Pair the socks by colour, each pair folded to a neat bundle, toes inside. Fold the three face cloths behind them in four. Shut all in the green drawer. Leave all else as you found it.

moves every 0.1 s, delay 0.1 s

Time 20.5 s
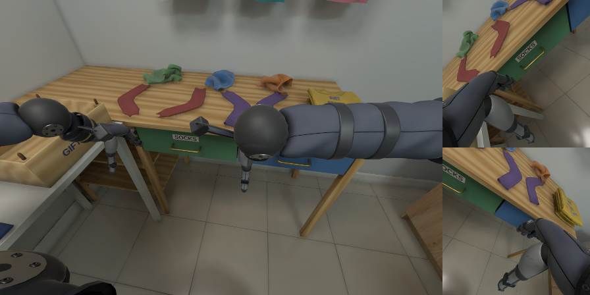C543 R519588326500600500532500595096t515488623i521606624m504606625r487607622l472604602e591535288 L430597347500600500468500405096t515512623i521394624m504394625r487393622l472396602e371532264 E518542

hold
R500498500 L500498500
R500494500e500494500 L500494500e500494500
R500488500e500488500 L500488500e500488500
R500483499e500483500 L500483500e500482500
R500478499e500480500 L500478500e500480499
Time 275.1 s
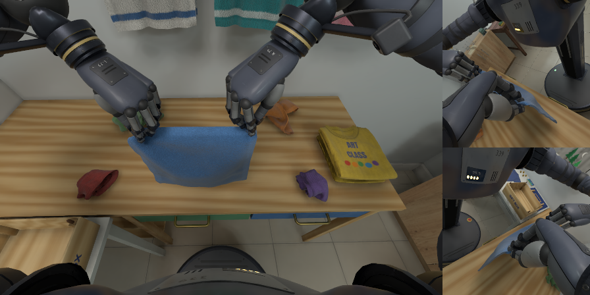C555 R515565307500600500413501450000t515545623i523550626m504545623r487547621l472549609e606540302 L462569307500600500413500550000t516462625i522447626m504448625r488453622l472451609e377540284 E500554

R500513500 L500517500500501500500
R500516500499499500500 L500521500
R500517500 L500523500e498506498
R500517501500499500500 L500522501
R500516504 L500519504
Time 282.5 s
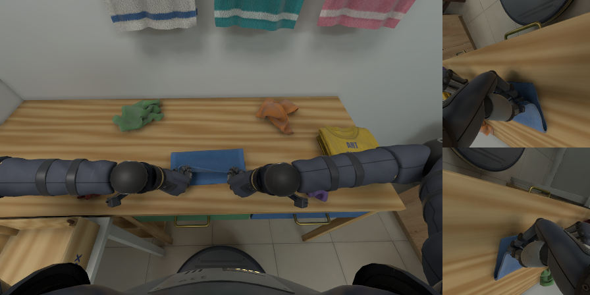C555 R520637320500557582436563456000t515547623i523551626m505546624r487547621l472549609e610577295 L465637322499558582435437543000t516462625i522447626m504449625r488453622l472451609e378570282 E500554

R501506497500499500500 L500505498
R501507497 L499506497
R501506497 L499505498
L499503499
hold
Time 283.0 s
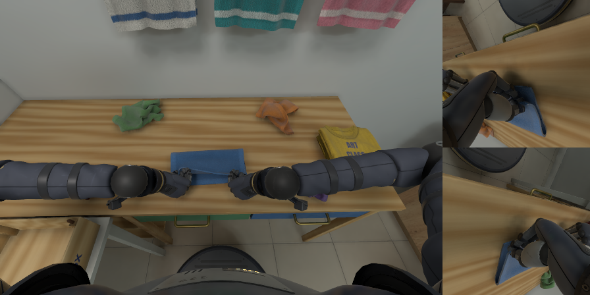C555 R520640319499557582436563455000t515547623i523551626m505546624r487547621l472549609e610578293 L465639321500557582435437543000t516462625i522447626m504449625r488453622l472451609e377571281 E500554

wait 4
Ri495481491
Rt503519490i496484493m500496498r500502501l500502500 Lt502471487i497514494m501506497r500498500l500498500
Rt501503497i497496497m500507501r500508501l499508501 L500499500t500487494i498503498m500497499r499490501l498492501
R501499499t500486501i499509499m499515501r499518502l498516501 L500498499t499504498i500489500m500490499r500486501l499485500
R501498498t501482502i500512500m499518502r500513500l500515500 L500498498t500510499i501491499m500490499r500483501l500487500
R500497498t501478503i499515500l501508499 L500498498t500513500i501489499m501488500r500490499
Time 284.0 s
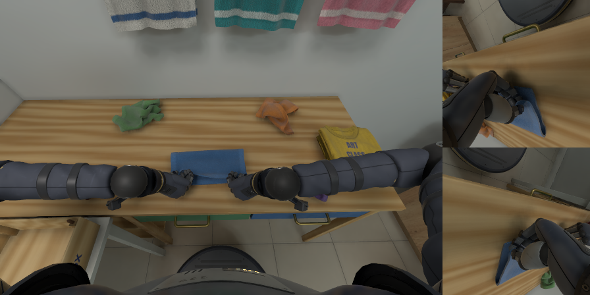C555 R520639318499557582436563455006t514537623i522559625m504557624r487562623l471563610e611578293 L465639320500557582435437543010t515465624i521440625m504440624r487439623l471438610e377571281 E500554

R500497497500501499500t501486501i499510499m500510501r501504499l501505499 L500497497499500501500t500508501m500493501r500495499l501495500
R500497494499501500500t500497500i499508499m500504500 L500497494i500494501m500498501
R500497491t500502500i500505500 L499497491499500500500
R501497487498501501500 L498497486498499499500t500499500
R501496485498501501500 L498496484497499498500
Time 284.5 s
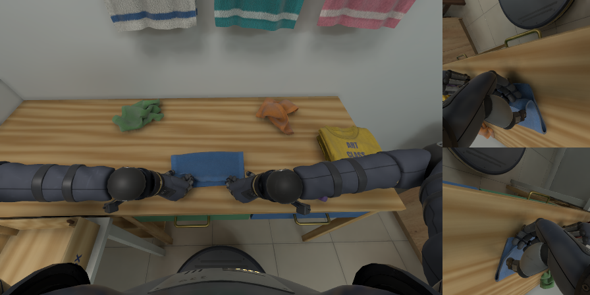C555 R520638314500559581435562455025t515527624i521569624m504567625r488566622l472568609e611578293 L464637316499559581435438544024t515473625i521432626m504435625r487434622l472433610e376571280 E500554

R502495487497501501500i500499501 L499495486497499498500i500501500
R503495491497501502500i500497501m500499500 L499495490497498498500i500502500
R505494496496502502500i500496500 L498494496496498498500
R506492499494503503500 L497492500495497497500
R508490503492505504500 L494490502493495496500i500501500
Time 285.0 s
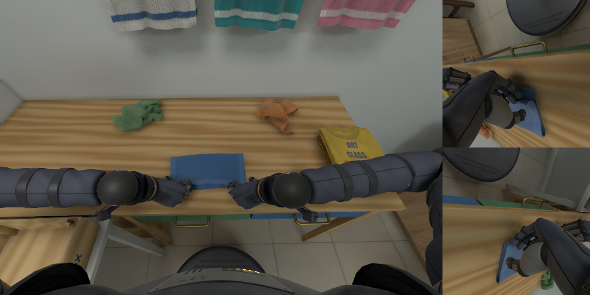C555 R522635310500564577432556453023t515528624i521566625m504566625r488566622l472568609e614576291 L463634312499564577431444546023t515472624i521434626m504435625r487434622l472433610e374568277 E500554

R510489504491506505500 L491489503491494495500
R511487506490508505500 L490487505489493494500
R512486506488509506500 L488486505488491494500
R513486507487509506500 L486486505488491494500
R513485508487509506500 L485486505488490493500
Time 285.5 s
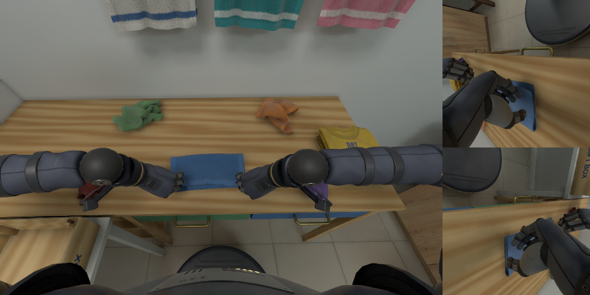C555 R529628312503579562420539454022t515528624i521566625m504566625r488566622l472568609e622567285 L457628313497578562420461545022t515472624i521435626m504435625r487434622l472433610e369560270 E500554

R513485508488509506500 L486485505487490493500
R512486508488510507500 L485486506487491494500
R512487507488509506500 L486487506488491494500
R511488507489508505500 L487488505489491494500
R510490506490507505500 L489489504491493495500
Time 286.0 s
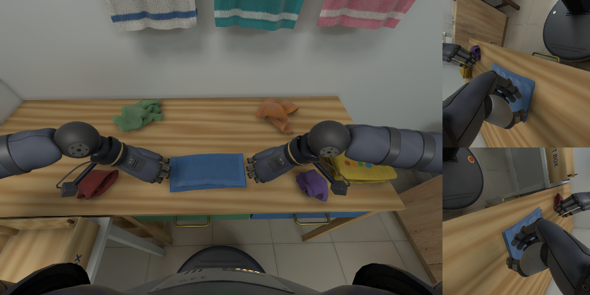C555 R535621315502590543410520462022t515528624i521566625m504566625r488566622l472568609e627561278 L450621316498590543409480537022t515472624i521435626m504435625r487434622l472433610e366556263 E500554

R508492505492506504500 L490492503492494496500
R506494503494505503500 L493495502494496497500
R504496503 L495497502496497498500
R502498501499501501500 L497498501
hold
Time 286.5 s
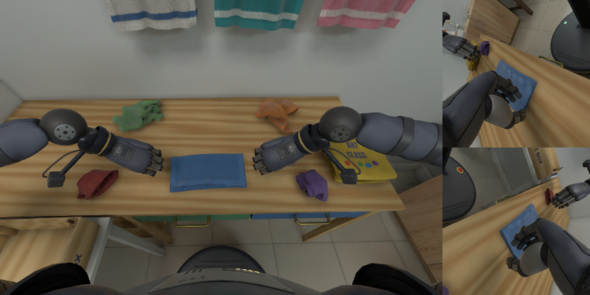C555 R538619317500594534406512467022t515528624i521566625m504566625r488566622l472568609e629560276 L446619316500594534406488532022t515472624i521435626m504435625r487434622l472433610e365555261 E500554

hold
hold
hold
L502502501499498499500t500508500i500492500m500492500r500492500l500491500
L505505503497496498500t500509500i500491500m500491500r500491500
L508509505494493497500l500493499
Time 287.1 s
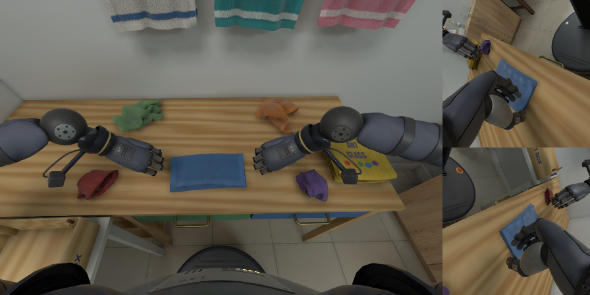C555 R538619317500594534406512467022t515528624i521566625m504566625r488566622l472568609e629560276 L447620317500595532405490530035t515478625i521428626m504428625r487428622l472426610e366556262 E500554

L511512508492491497500
L514514509491488496500e507503519
Re499495502 L515515510490486495500
L515516511489486494500
L515517510489486494500
